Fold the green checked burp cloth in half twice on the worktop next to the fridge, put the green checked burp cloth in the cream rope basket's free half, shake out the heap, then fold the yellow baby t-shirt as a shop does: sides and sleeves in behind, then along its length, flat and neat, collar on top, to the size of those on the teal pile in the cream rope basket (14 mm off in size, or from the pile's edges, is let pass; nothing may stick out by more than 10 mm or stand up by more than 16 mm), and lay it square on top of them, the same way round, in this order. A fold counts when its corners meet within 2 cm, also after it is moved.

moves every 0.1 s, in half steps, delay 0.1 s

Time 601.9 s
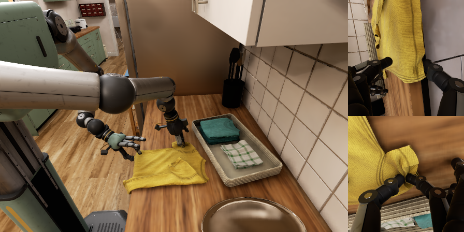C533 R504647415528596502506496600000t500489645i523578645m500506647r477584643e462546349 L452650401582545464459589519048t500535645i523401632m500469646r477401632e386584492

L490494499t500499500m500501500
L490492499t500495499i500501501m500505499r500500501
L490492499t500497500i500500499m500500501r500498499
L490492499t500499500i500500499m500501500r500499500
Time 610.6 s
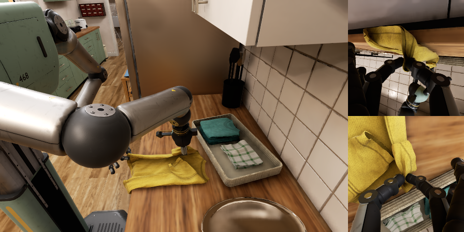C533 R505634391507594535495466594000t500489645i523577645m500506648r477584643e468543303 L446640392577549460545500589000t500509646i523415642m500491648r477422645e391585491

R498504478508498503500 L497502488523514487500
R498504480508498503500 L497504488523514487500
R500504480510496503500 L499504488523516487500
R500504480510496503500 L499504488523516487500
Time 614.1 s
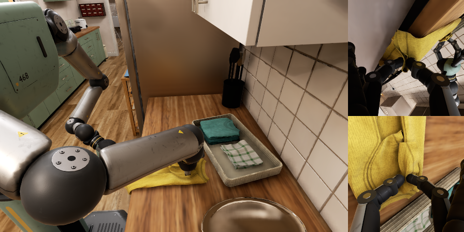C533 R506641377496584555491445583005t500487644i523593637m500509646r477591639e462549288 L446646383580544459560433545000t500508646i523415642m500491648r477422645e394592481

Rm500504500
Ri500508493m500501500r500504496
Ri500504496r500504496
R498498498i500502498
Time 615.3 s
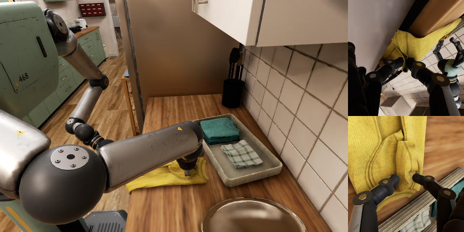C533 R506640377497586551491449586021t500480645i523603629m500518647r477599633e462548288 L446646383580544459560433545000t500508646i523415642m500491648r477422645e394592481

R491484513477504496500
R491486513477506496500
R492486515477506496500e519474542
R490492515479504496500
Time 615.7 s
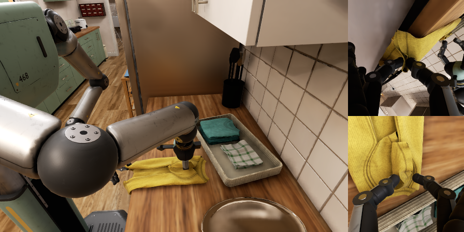C533 R505637380501593536493464593021t500480645i523603629m500518647r477599633e466544294 L446646383580544459559433545000t500508646i523415642m500491648r477422645e394592481

R492494515479504496500
R494498515479504496500
R494498517479504496500
R492498519481504496500
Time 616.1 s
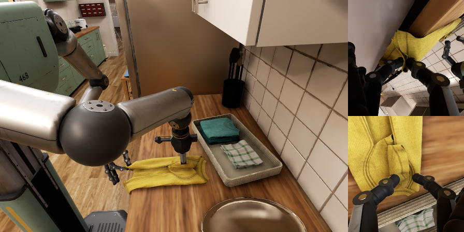C533 R504636383504597522495478598021t500480645i523603629m500518647r477599633e469540304 L446646383580544459559433545000t500508646i523415642m500491648r477422645e394592481

R494498517483504496500
R496498515485502496500
R495498511488502497500
R495498507492502499500
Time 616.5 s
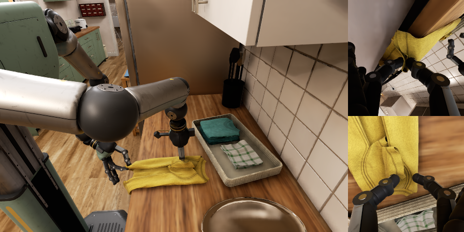C533 R503636387508599510497490599021t500480645i523603629m500518647r477599633e470539315 L446646383580544459559433545000t500508646i523415642m500491648r477422645e394592481

R496500502
R498498500498500498500
hold
R498498498
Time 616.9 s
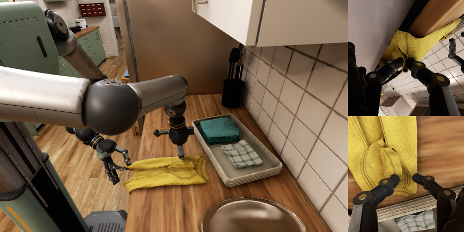C533 R503636387508599507498494600021t500480645i523603629m500518647r477599633e471538319 L446646383580544459560433545000t500508646i523415642m500491648r477422645e394592481

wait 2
Rt500501500
R498500500t500505500m500496500
R498500502498500502500t500506500m500495500
R496502504496500504500t500506500m500495500
R497502506496500504500t500506500m500495500
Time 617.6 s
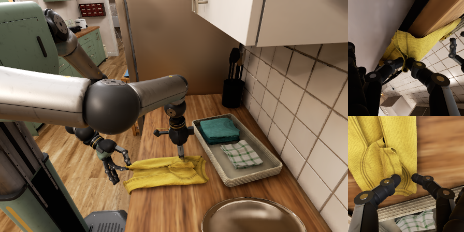C533 R503636388508600506498494600015t500483645i523603629m500516647r477599633e470538320 L446646383580544459560433545000t500508646i523415642m500491648r477422645e394592481

R497506506494500505500t500506500m500495500
R497508508492500505500t500506500m500495500
R499510506492500505500t500506500m500495500
R499510506493500507500m500495500
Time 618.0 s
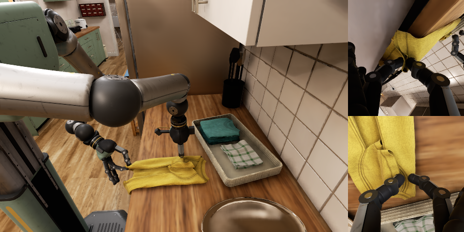C533 R502638389504600502498498600003t500490645i523603629m500510647r477599633e470539327 L446646383580544459560433545000t500508646i523415642m500491648r477422645e394592481

R496512502494500505500t500502499m500498499
R496512500496500502500t500505498i500498502m500493497r500503498
R498514496t500509496i500494505m500488494r500499501
R498514496498500500500t500505498m500494498r500496503
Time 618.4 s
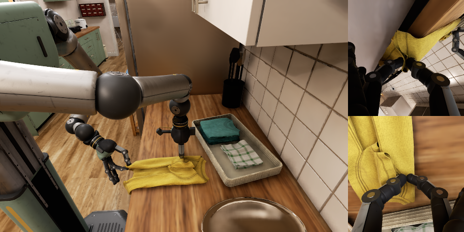C533 R502641390500600497498503600000t500493645i523603629m500507647r477599632e468540334 L446646384580544459560433545000t500508646i523415642m500491648r477422645e394592481

R500514496i500494505
R498510498t500506497i500494505m500490496r500497502
R498508498t500509496i500494505m500486494r500495504
Ri500493505r500493505
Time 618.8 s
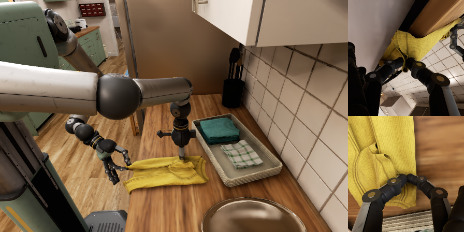C533 R502644390500600496498504600000t500494645i523596635m500507647r477595635e468542336 L446646383580544459560433545000t500508646i523415642m500491648r477422645e394592481

R498500496i500496503
hold
Ri500498501r500496502
Ri500498501r500496502
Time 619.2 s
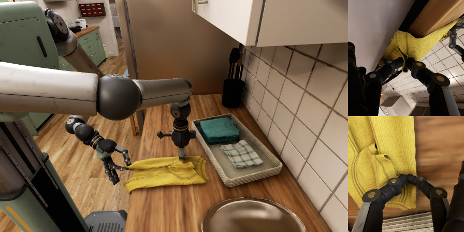C533 R502645390500600496498504600000t500494645i523591639m500507647r477589640e467542336 L446646383580544459560433545000t500508646i523415642m500491648r477422645e394592481

R498500498r500496502
R498502498i500497502r500495502
R498506498i500496502r500495502
R498506498r500495502
R498504498r500496502
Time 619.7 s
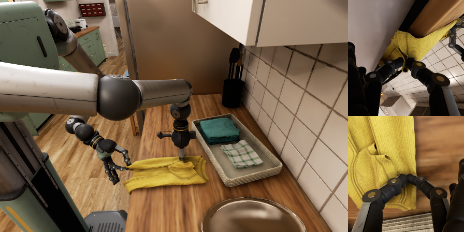C533 R502646390500600496498504600000t500494645i523587641m500507647r477582643e467543336 L446646383580544459560433545000t500508646i523415642m500491648r477422645e394592481

R498502498i500497502
R498502496i500496502
hold
Ri500499500
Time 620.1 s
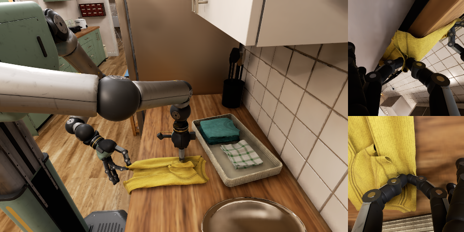C533 R502646390500600496498504600000t500494645i523583643m500507647r477578645e467543337 L446646383580544459560433545000t500508646i523415642m500491648r477422645e394592481

R498500498i500499500
Ri500498501
Ri500497501
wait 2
R497500494
R497498492
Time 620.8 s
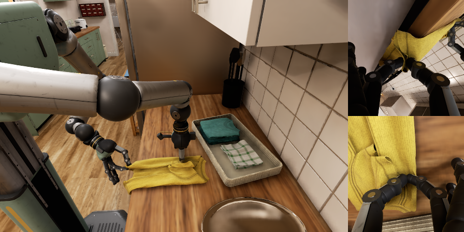C533 R502646390500600496498504600000t500494645i523578645m500507647r477578645e467543337 L446646383580544459560433545000t500508646i523415642m500491648r477422645e394592481

R499498492t500505497i500507497m500491495r500506497
R499500492t500501499i500517491m500496498r500514492
R497500490t500494500m500503500r500518489
R497498490t500496500i500513491m500501500r500517489
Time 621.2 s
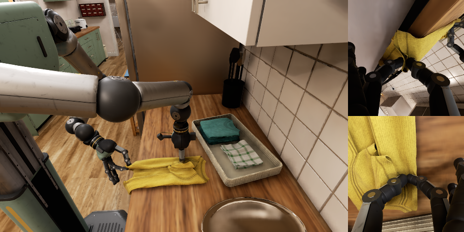C533 R502646389500600496498504600000t500494645i523584642m500507646r477583643e467543336 L446646383580544459560433545000t500508646i523415642m500491648r477422645e394592481

R499498490t500492500i500508494m500505500r500514490
R499500492t500494501i500507494m500503501
R497500492t500491501i500507494m500507501
R497498492r500501499
